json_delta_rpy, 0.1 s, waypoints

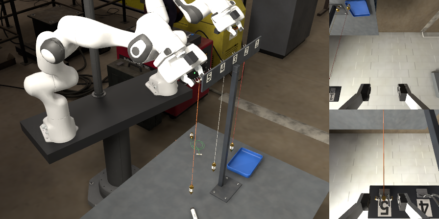R 816 -136 625, 79 16 -59, -20 98 0, 46. L 528 409 565, 76 16 -63, -20 98 0, 46. Camera 1590 -915 1259, -63 52 -57, 63 77 1

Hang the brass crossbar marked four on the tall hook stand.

{"right": {"position": {"x": -2.1, "y": -0.2, "z": 0.0}, "rotation": {"roll": 0.5, "pitch": 0.0, "yaw": 0.3}}, "left": {"position": {"x": 0.1, "y": 0.1, "z": 0.2}}}
